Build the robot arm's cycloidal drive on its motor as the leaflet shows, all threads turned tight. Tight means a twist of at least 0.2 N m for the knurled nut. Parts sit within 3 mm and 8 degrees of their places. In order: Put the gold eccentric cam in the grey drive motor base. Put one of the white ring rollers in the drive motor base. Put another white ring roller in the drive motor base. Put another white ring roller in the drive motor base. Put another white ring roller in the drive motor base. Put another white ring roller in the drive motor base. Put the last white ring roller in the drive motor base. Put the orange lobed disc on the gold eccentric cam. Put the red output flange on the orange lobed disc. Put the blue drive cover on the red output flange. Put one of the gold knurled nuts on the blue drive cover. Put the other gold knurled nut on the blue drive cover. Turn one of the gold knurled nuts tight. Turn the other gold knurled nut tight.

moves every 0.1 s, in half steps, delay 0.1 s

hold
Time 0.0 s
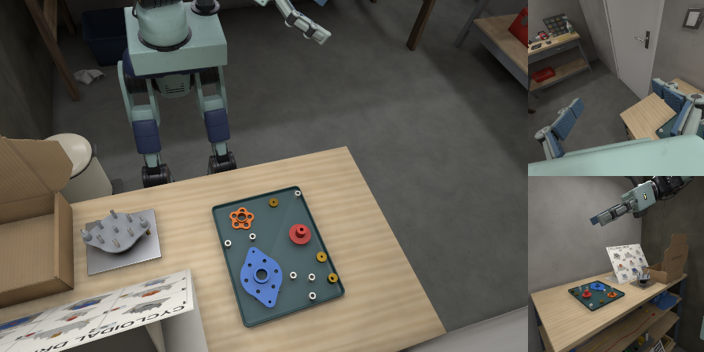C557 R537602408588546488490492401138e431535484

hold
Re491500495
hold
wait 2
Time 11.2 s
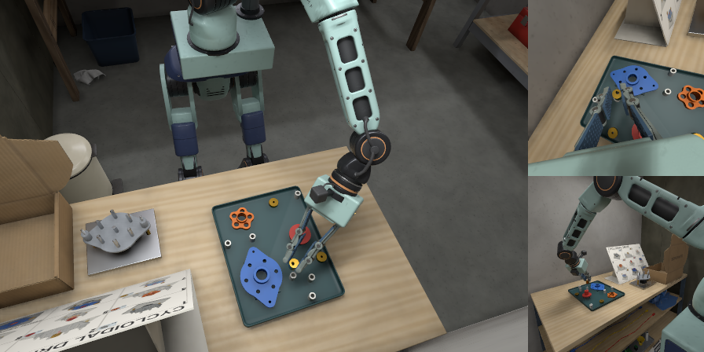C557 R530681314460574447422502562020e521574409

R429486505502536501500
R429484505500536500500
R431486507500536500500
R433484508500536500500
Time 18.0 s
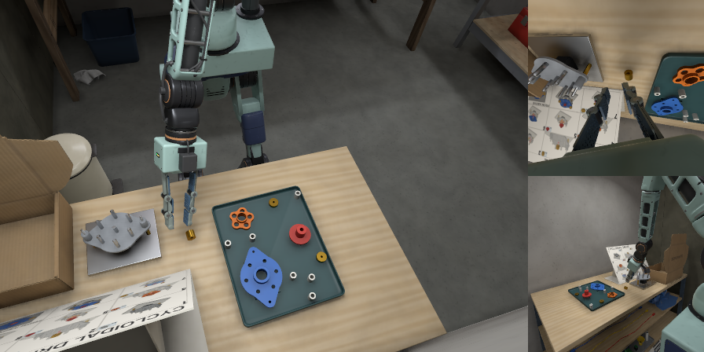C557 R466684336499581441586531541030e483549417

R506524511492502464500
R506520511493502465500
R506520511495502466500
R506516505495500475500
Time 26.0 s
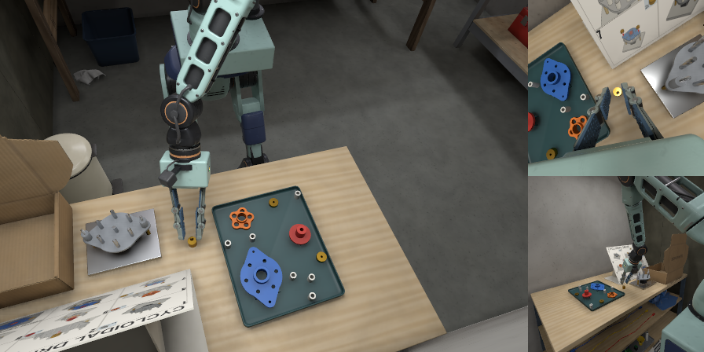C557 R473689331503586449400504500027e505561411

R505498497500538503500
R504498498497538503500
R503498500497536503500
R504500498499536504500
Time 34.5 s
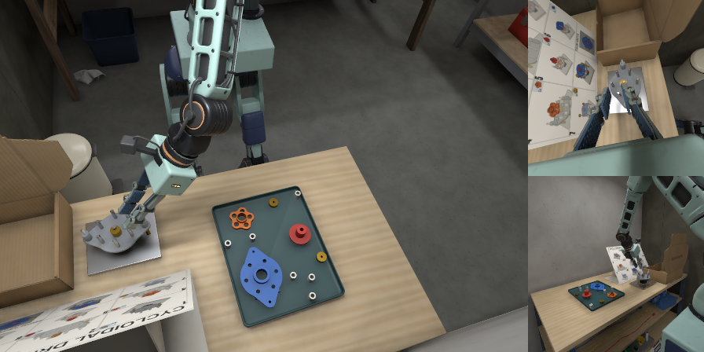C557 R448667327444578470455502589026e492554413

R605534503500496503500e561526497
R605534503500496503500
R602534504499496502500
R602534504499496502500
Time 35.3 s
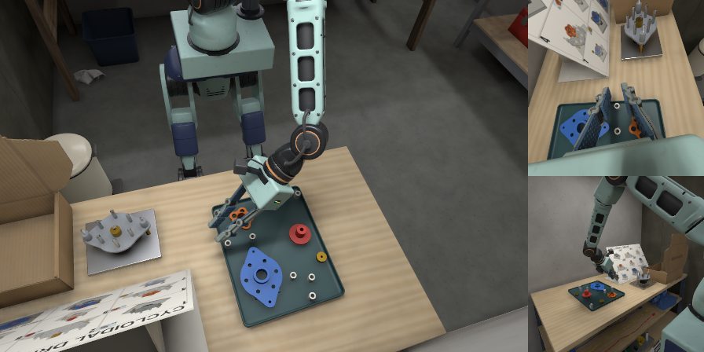C557 R493681329443575466450500586026e516566412

R508526499
R503508500
hold
hold
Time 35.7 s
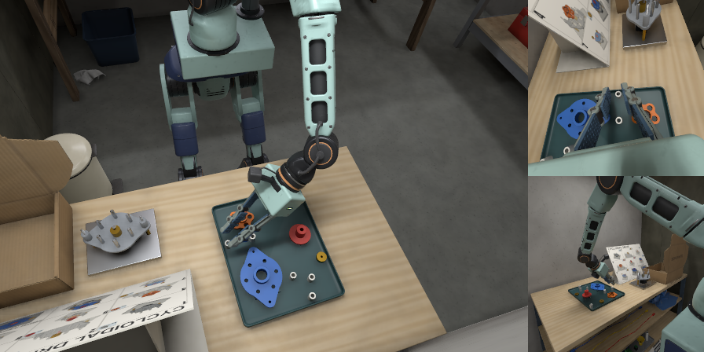C557 R497687329442574466450501586026e519571410

R496510499500500500495
R493518496
R491522495
R493522496
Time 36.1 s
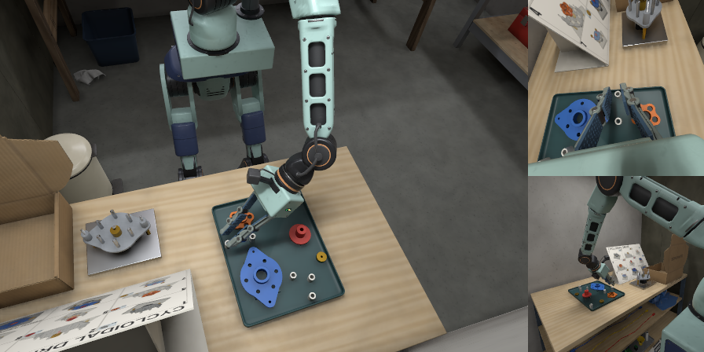C557 R497689329442574466450500586021e520572409

R494526498
R498528499
R500522500
R501512498500498500500
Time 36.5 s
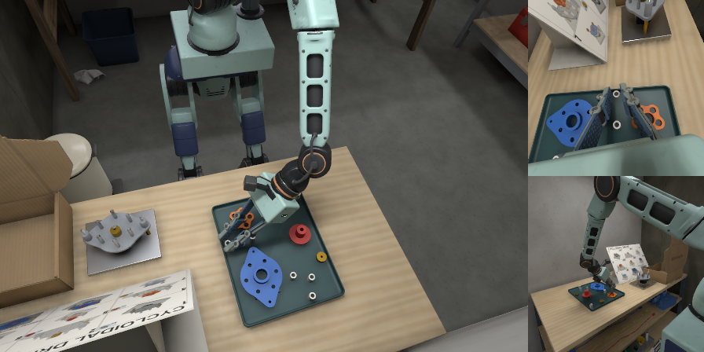C557 R495695328442574466450500586021e521576407

hold
R500500500
hold
hold
R500500500500500500479
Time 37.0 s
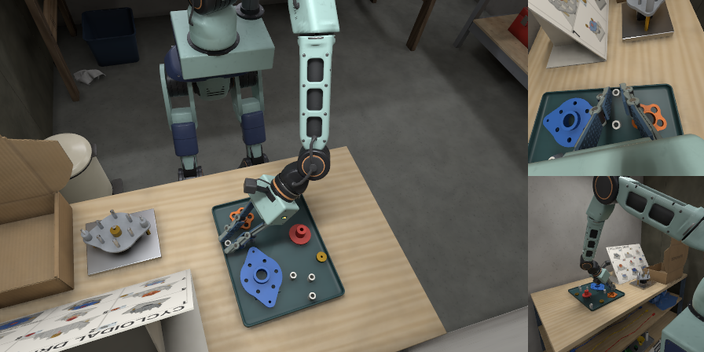C557 R496696328443574466449500586021e521577407

hold
hold
hold
hold
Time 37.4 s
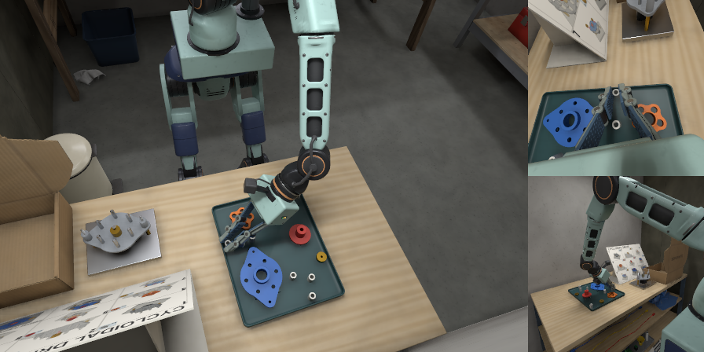C557 R496696328443574466449500586014e521577407

hold
hold
hold
R497470500
R492440501
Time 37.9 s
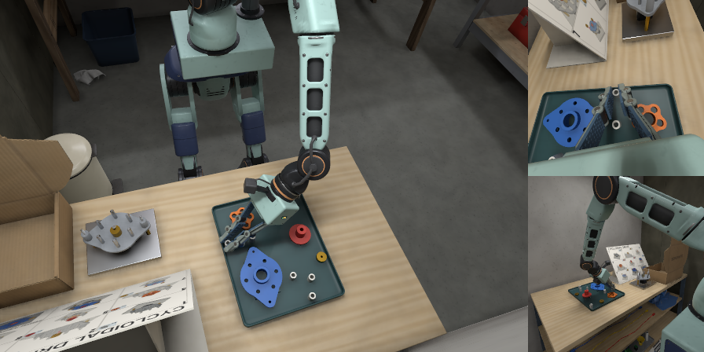C557 R495696328442574466449500586014e521577407

R465432501
R436440501
R415454501
R405462503
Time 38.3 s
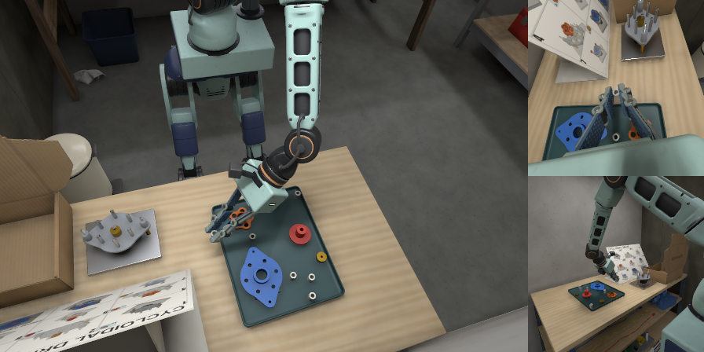C557 R486682328443574465449501586014e515566411

R402466503
R402466500
R401466502
R401466502
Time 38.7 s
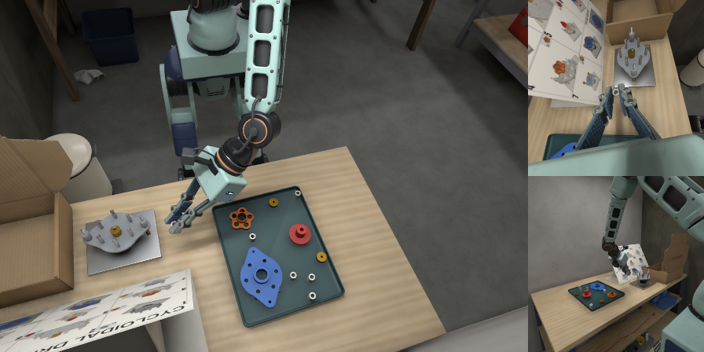C557 R464674329443574465449501586014e505559413

R401466502
R402466500
R402466503
R404470502
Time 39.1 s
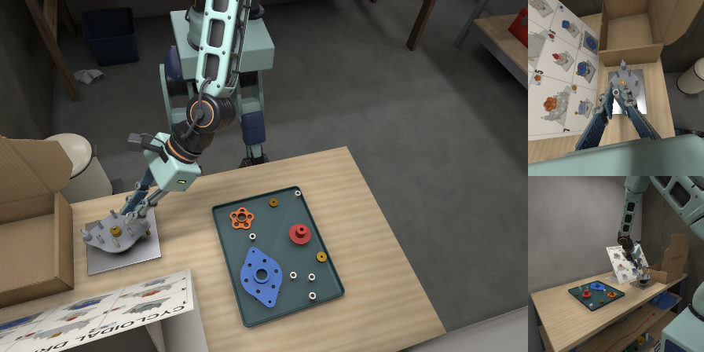C557 R443667329443574465449501586014e494553415

R414492502
R431516501
R460536500
R484542500
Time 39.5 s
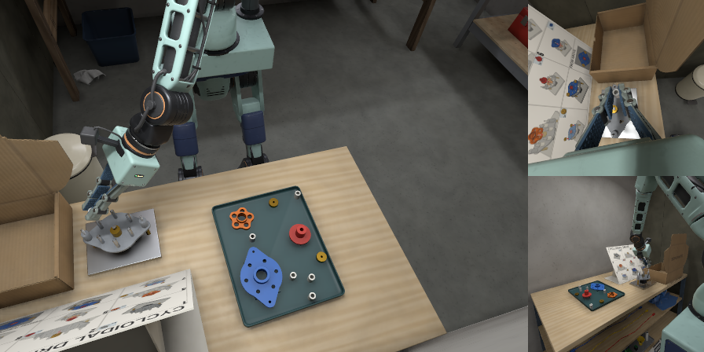C557 R425667329443574465449501586014e487552414

R499528502
hold
hold
hold
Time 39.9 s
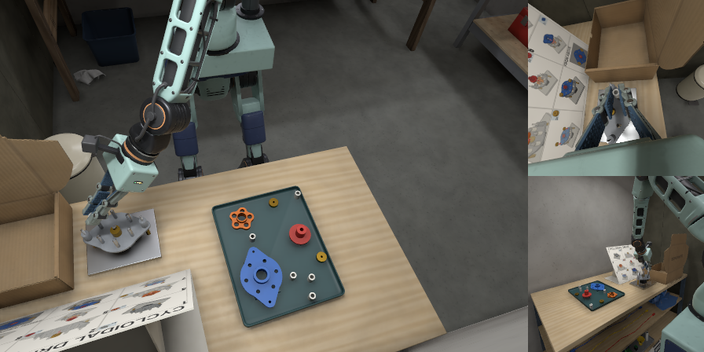C557 R425672330443574465449501586014e489556410

R501506498
R501512498e509508492
R501516498501498498500e512510492
R503518500e511512491
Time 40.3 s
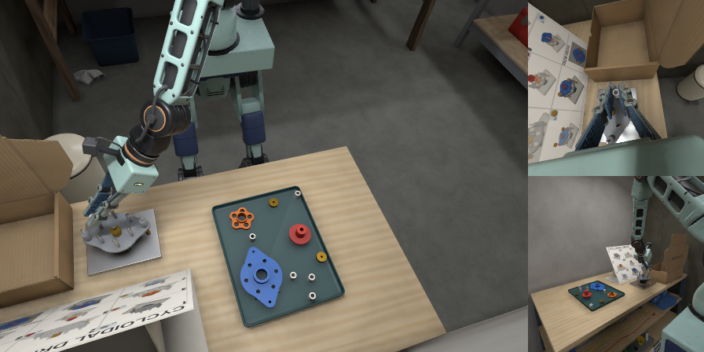C557 R425674330443574465449501586014e489557409

R500532500498500499500e518524482
R498548499
R498538499
R498520499
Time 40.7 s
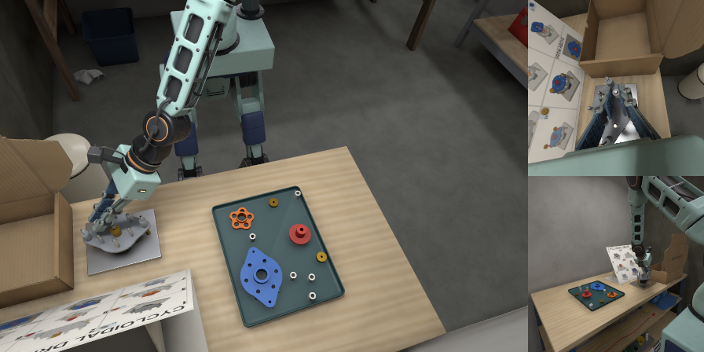C557 R425681330444575465448501586014e493562405

R498508499
hold
hold
R498504499500500500510
R498504499500500500506
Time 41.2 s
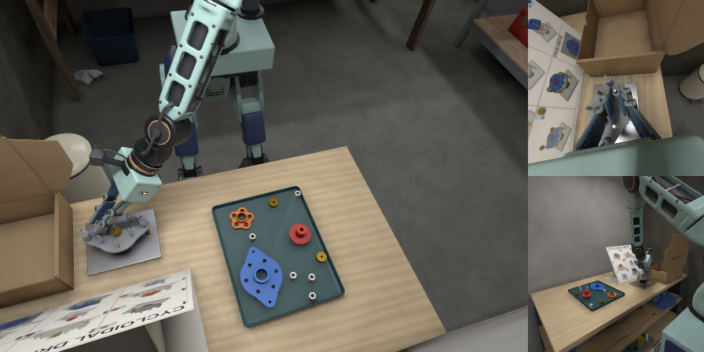C557 R425682330443575465448501586014e495564403

hold
hold
hold
hold
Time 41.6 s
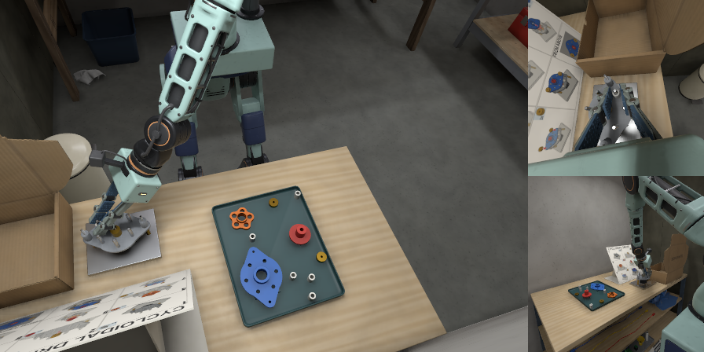C557 R425683330443575465448501586020e496564403

R500468500
R503436500
R514422502500498500500
R534428503502494501500
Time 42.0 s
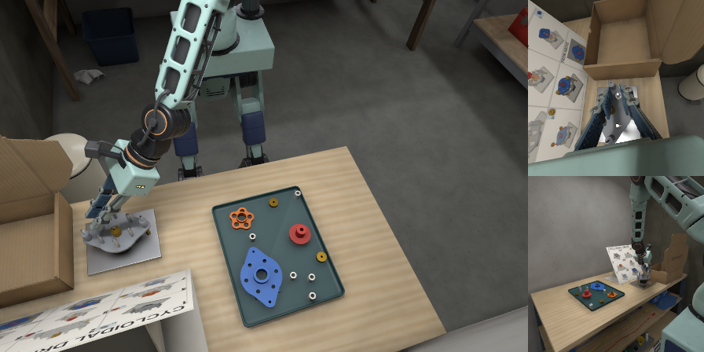C557 R425674330443574464448501586020e492559407

R566456504502490501500
R590488506500486500500
R603512506500482500500
R605522506500482500500
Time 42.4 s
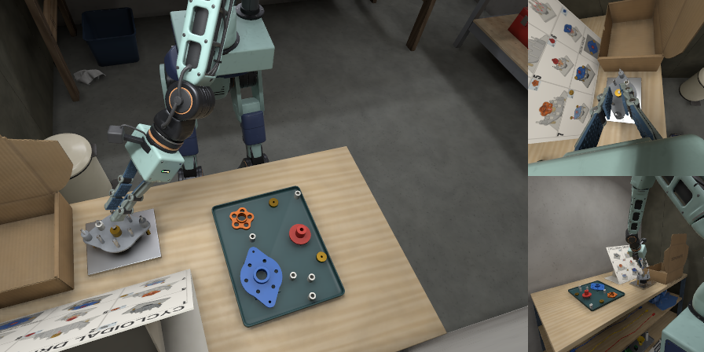C557 R441666331447574459440501580020e492551417

R604524508500482500500
R606526509500482500500
R604524508500484500500
R604524508501484498500
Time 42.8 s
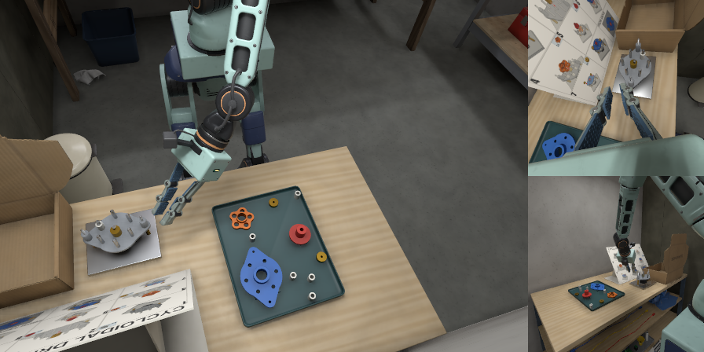C557 R464672332452574452430501571020e502552421

R604524508501482498500
R604524508500482500500
R605524506500482500500
R603524506500482500500
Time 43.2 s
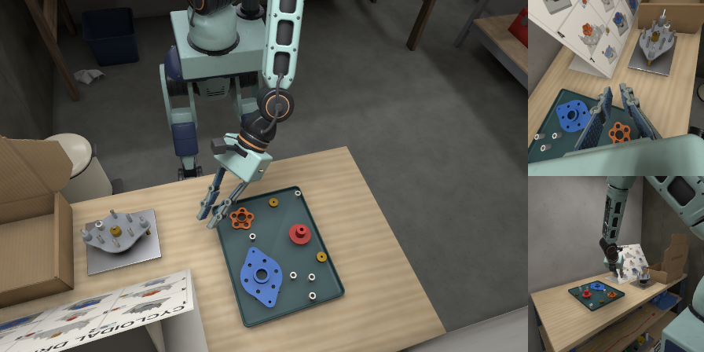C557 R487677334459574447421501562020e511554424

R601526508500482500500
R594526507500484500500
R563534504501490498500
R530538502501494498500
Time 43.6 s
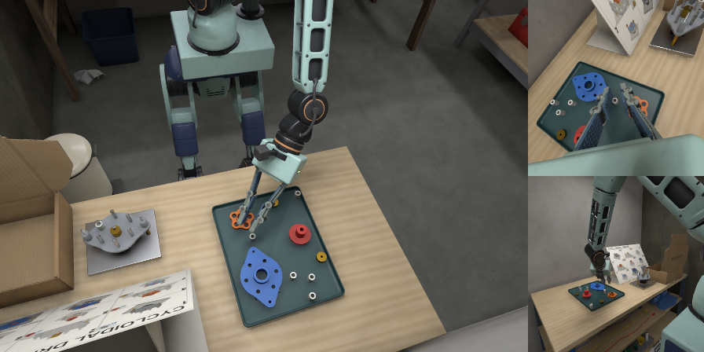C557 R508683336465574443415500552020e520558426

R510528501
hold
hold
hold
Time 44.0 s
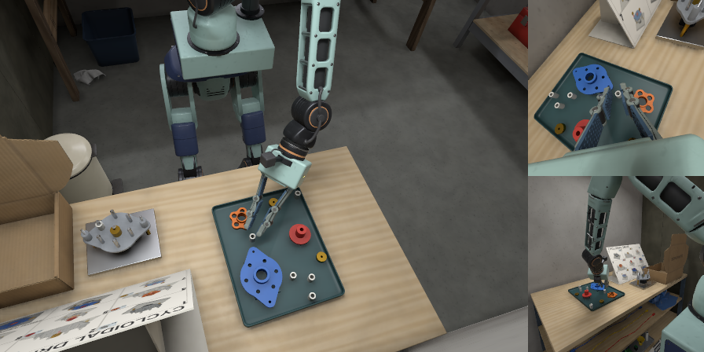C557 R510687336467575442414500550020e523562425

R495518493
R492536488e530534489
R495542490e535538490
R500534497e528530495
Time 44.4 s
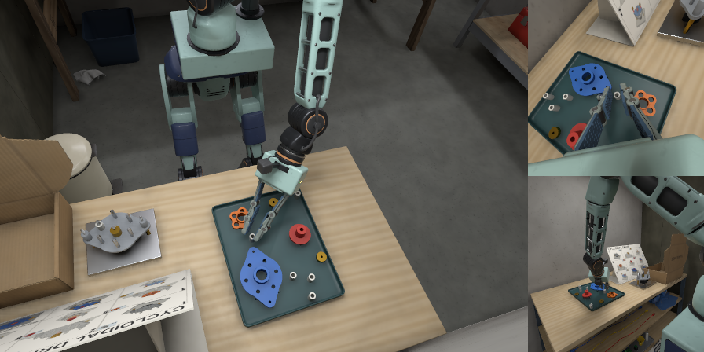C557 R509692334466575443414500551020e526565423

R500520500e515518497
Re506506500
hold
hold
R500500500500500500480
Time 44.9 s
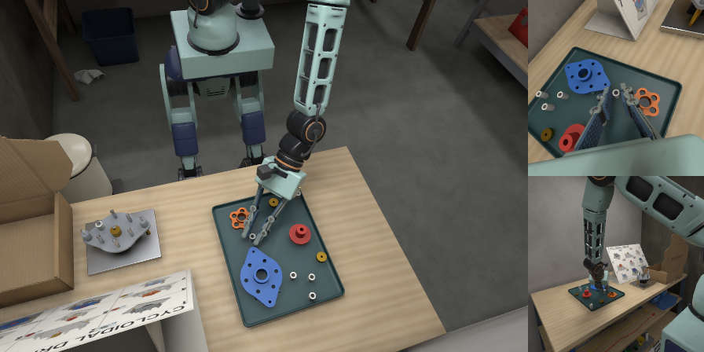C557 R509696334467575443414500551020e530570422

hold
hold
hold
hold
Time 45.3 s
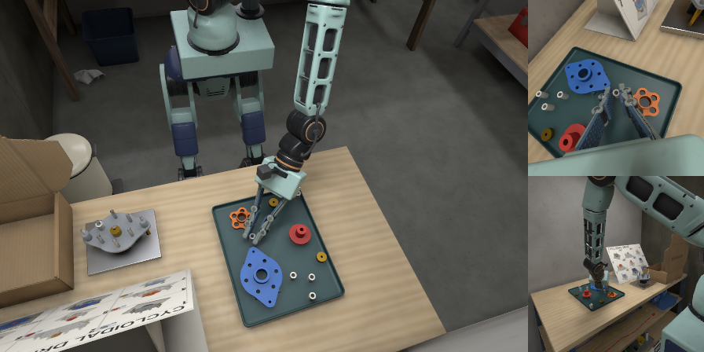C557 R509696334467575443414500551014e530570422

hold
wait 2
R486474498504502495500
R466452497509504492500
R440454496519506487500
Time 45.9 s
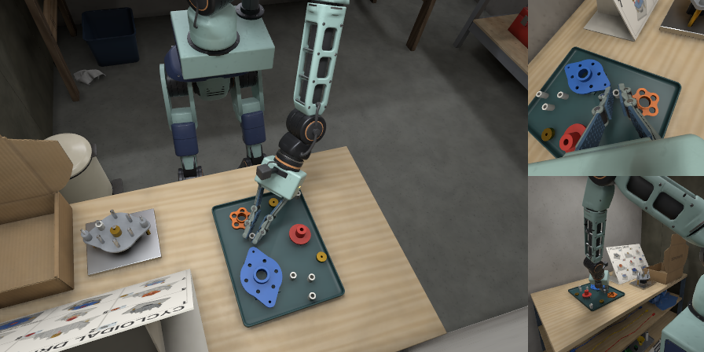C557 R508694334467575443414501551014e528567422

R421466493524510484500
R413468491528510482500
R410466491526510482500
R408464490519510487500
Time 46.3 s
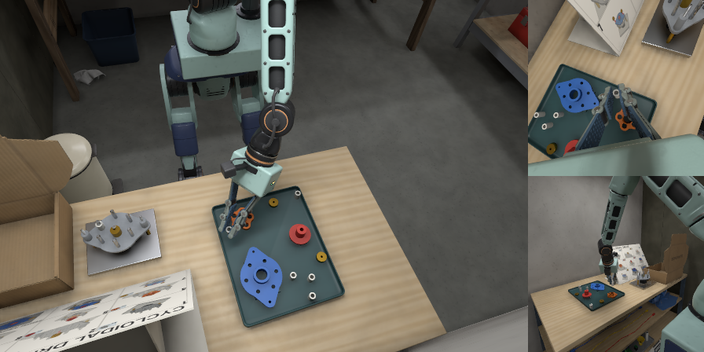C557 R493685333472586458417501556014e500555415

R404464489512512492500
R403464488503512500500
R403466488493512508500
R403464488484512515500
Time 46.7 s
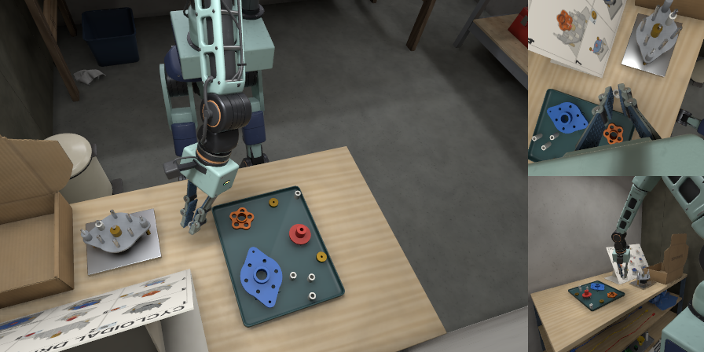C557 R472677330475591468423501563014e480551414

R405464487479512521500
R413468488476510524500
R420472489476510522500
R441494492483508517500e562518492
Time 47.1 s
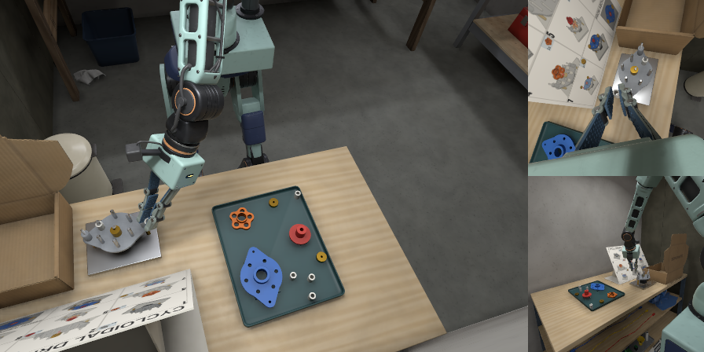C557 R451670327460582459428500569014e483549417

R467518495490504512500e562530480
R489520498e543522484
R497508500e518510494
Re503502500
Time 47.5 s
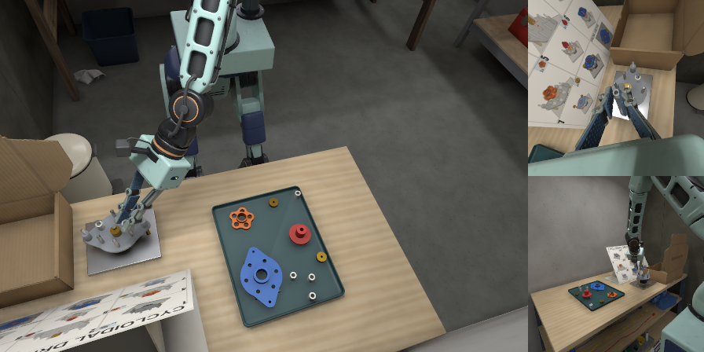C557 R443671326452575454431500572014e494553415

hold
R501502498
R500506500
R500512500
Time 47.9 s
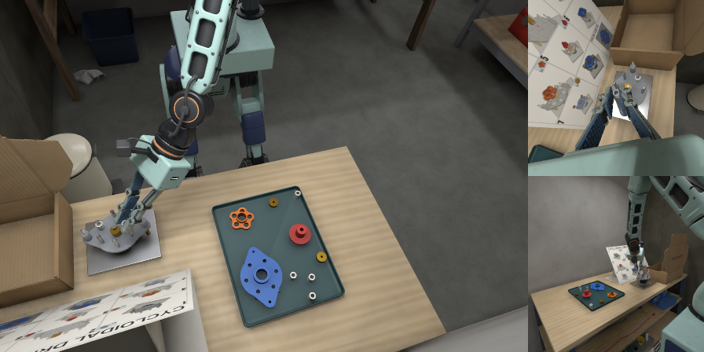C557 R443671326452574454431500572014e494553415

R500514500
R500518500
R500532500
R500546500
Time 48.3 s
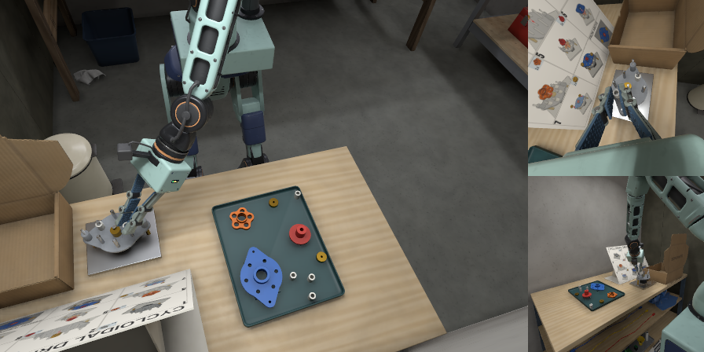C557 R443674327452575454431500572014e497555413

R501538498
R501522498
hold
hold
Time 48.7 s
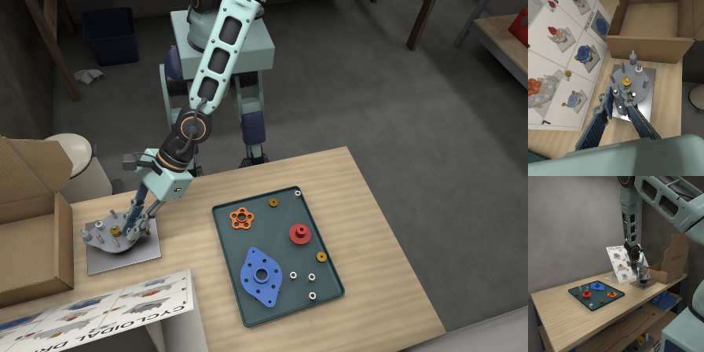C557 R443682327452575454431500572014e504562409

R500502500498500499510
R500502500498500499506
hold
hold
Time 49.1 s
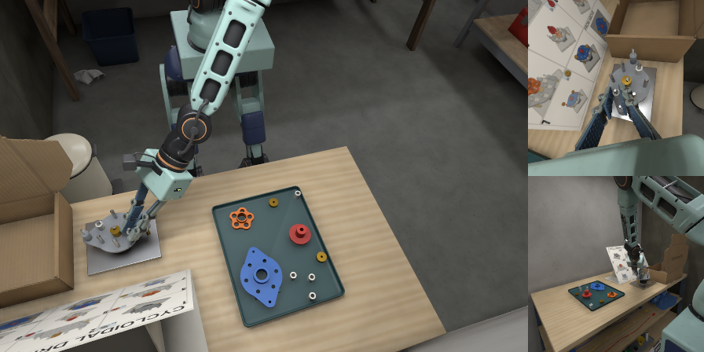C557 R443682327452575453431501572020e507564409

hold
hold
R501468498
R507438498
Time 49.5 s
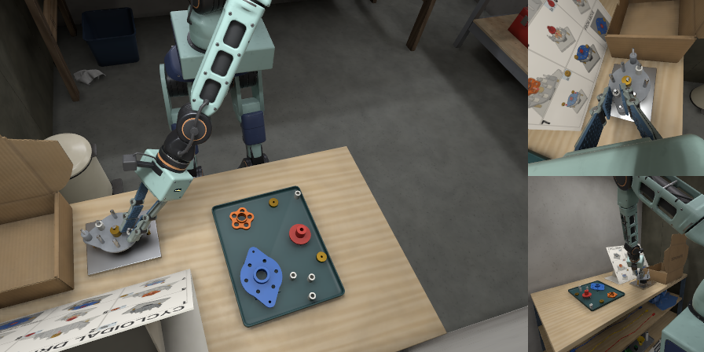C557 R443682327452575454431500572020e507564409

R531432498500498500500
R562452492500496500500
R591480486500494500500
R602506485499494502500
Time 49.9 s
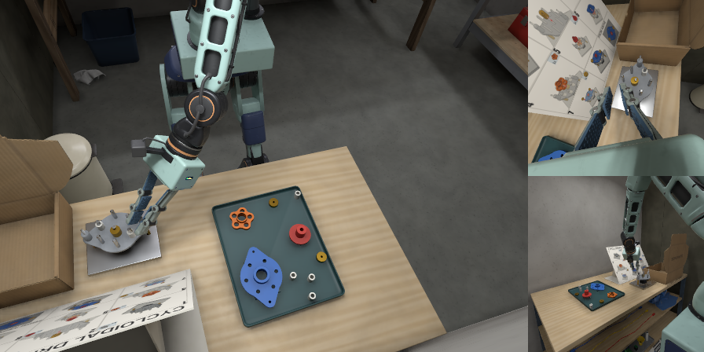C557 R452669325453574452429501571020e496552417

R607518483499494502500
R607520483499494502500
R607518483499494502500
R608518485499494502500
